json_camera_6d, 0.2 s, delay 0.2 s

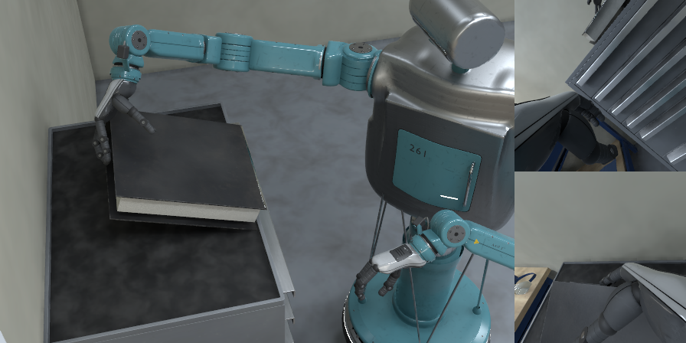R -271 -59 1384, 48 86 -17, -84 50 19, 96, tips 15 -12 123, 20 101 126, 6 110 124. L 256 267 1477, -32 82 47, 88 7 48, 47, tips 15 -16 124, 21 -78 126, 4 -78 125. Camera 2011, -3 -75 -67
{"right": {"position": [-0.271, -0.059, 1.384], "rotation": [-0.252, -0.054, -0.966, -0.843, 0.503, 0.192], "gripper": 0.096, "thumb": [0.015, -0.012, 0.123], "index": [0.020, 0.101, 0.126], "middle": [0.006, 0.110, 0.124]}, "left": {"position": [0.256, 0.267, 1.477], "rotation": [-0.361, -0.561, 0.745, 0.876, 0.071, 0.478], "gripper": 0.047, "thumb": [0.015, -0.016, 0.124], "index": [0.021, -0.078, 0.126], "middle": [0.004, -0.078, 0.125]}}

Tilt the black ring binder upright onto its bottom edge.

{"right": {"position": [-0.234, -0.110, 1.347], "rotation": [-0.277, -0.002, -0.961, -0.806, 0.545, 0.231], "gripper": 0.087, "thumb": [0.016, -0.012, 0.123], "index": [0.021, 0.104, 0.125], "middle": [0.001, 0.086, 0.126]}, "left": {"position": [0.257, 0.267, 1.477], "rotation": [-0.361, -0.561, 0.745, 0.875, 0.072, 0.479], "gripper": 0.048, "thumb": [0.015, -0.016, 0.124], "index": [0.021, -0.078, 0.126], "middle": [0.004, -0.078, 0.125]}}
